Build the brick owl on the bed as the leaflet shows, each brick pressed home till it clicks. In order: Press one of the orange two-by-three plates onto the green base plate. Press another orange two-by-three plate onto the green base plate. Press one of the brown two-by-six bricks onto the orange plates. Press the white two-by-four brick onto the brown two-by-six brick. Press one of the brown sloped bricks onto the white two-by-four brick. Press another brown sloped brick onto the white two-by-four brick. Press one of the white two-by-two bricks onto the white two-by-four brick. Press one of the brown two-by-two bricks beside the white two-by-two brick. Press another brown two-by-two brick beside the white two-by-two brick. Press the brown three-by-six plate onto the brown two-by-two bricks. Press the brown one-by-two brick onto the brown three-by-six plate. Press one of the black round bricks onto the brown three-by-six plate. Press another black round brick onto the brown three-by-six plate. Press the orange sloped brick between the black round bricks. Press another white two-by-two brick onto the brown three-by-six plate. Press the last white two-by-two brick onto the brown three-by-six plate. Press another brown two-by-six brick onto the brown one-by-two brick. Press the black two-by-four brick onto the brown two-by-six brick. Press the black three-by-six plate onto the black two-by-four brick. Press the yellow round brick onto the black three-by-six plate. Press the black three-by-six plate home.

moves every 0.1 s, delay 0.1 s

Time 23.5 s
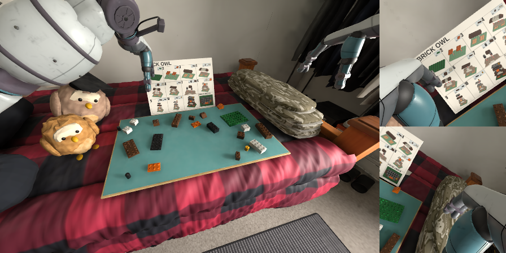C542 R612539363500600500484500599119t521486652i530630654m506630655e668507238 L456553382500600499516499401119t522514652i530370654m506370654e372541295

hold
Le497493498
Le495481496
Le493473494
Le493471493
Le494472493
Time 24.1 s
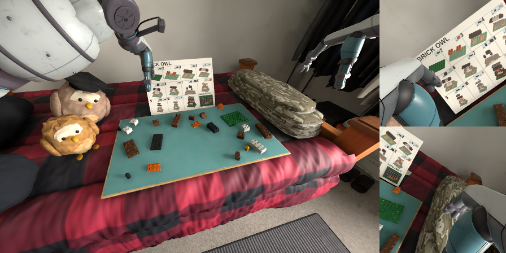C542 R612539363500600500484500599119t521486652i530630654m506630655e668507238 L456553382500600499516499401119t522514652i530370654m506370654e370535293

Le495472493
Le495472492
Le496473492
Le497471492
Le498478493
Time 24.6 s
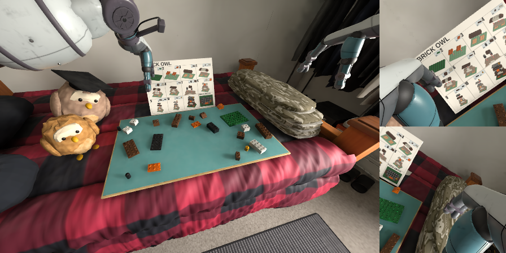C542 R612539363500600500484500599119t521486652i530630654m506630655e668507238 L456553382500600499516499401119t522514652i530370654m506370654e367519289

hold
hold
hold
hold
hold
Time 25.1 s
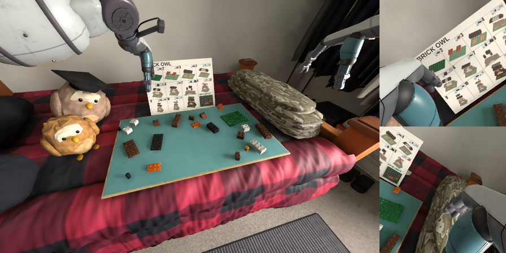C542 R612540363500600500484500599119t521486652i530630654m506630655e668508238 L456553382500600499516500401119t522514652i530370654m506370654e367514288

hold
Li499500500m500510500
Li496500500m500536493
Li493500499m501564468
Li493500499m502560447
Lm503537448
hold
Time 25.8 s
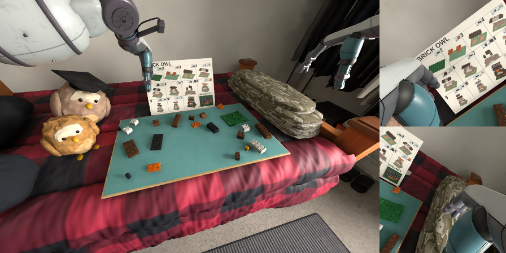C542 R612540363500600500484500599119t521486652i530630654m506630655e668507238 L456553382500600499516500401088t522514652i523371653m507439613e367514288

hold
Lm500501497
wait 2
L501501497500502500500t500497501i500510502
L501502493500505500500t500494501i500513502
L501505486500509499500t500491501i500515501
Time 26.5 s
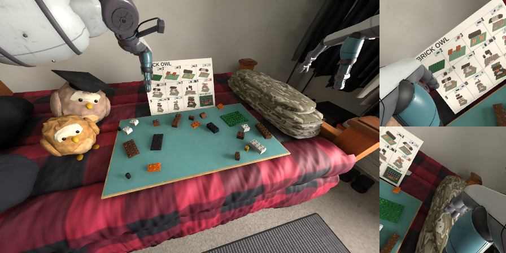C542 R612540363500600500484500599119t521486652i530630654m506630655e668507238 L457554381500600499514500401084t522513652i522373653m508445593e367514287

L500509480500513498500t500490500i500512500
L501513475500516498500t500489500i500511500e480511481
L501515473500518498500t500489500i500511496e479513479
L502517472499519497500t499489500i500511491e479514478
L502517472499519497500t500490499i501509488
